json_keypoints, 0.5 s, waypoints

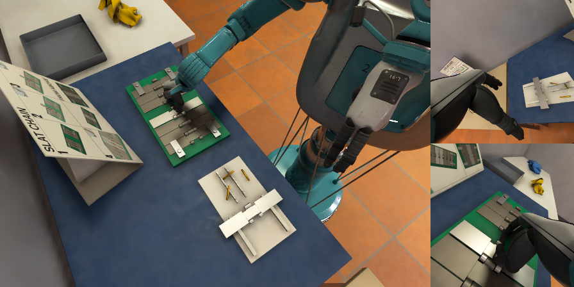R 264 -532 17, 26 5 -97, -42 -89 -16, 1, tips 18 34 107, 20 55 108, 6 45 63. L 341 -58 322, 0 0 -100, -100 0 0, 96, tips 15 12 123, 21 -106 124, 4 -106 125. Base. Camera 644 -133 702, -42 -26 -87, -50 87 -2
{"right": {"points": [233.4, -537.6, 132.5, 268.7, -522.4, 18.4, 259.8, -541.3, 15.1], "thumb": [18.1, 34.1, 106.9], "index": [19.5, 55.4, 108.2], "middle": [6.0, 45.2, 63.0]}, "left": {"points": [341.5, -58.1, 441.5, 283.4, -58.0, 321.5, 399.4, -58.0, 321.5], "thumb": [15.2, 12.0, 123.1], "index": [21.2, -105.7, 124.2], "middle": [4.1, -106.2, 125.3]}, "base": [0.0, 0.0, 0.000]}

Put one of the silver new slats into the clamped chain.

{"right": {"points": [233.8, -534.9, 130.5, 269.0, -520.2, 16.3, 260.7, -538.1, 13.2], "thumb": [19.8, 51.1, 96.0], "index": [21.6, 39.7, 97.6], "middle": [6.1, 44.8, 62.9]}, "left": {"points": [341.4, -57.9, 441.5, 283.4, -57.8, 321.6, 399.4, -57.8, 321.5]}}
